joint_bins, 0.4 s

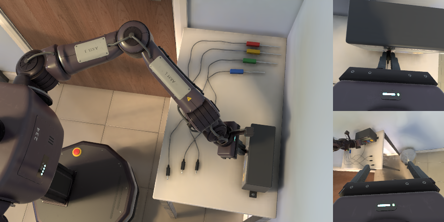R joints 42 97 3 132 -74 26 -36, 413 -263 313, 57 38 -73, 13 -92 -37, 110. L joints 100 27 -112 73 -55 -8 137, 698 164 51, 51 0 -86, 0 -100 0, 12. Torso joints 622. Base. Camera 591 -180 1220, -13 35 -93, 98 18 -7

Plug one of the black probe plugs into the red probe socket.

130 127 127 128 127 128 128 255 128 131 129 134 127 125 130 0 128 128 128 128
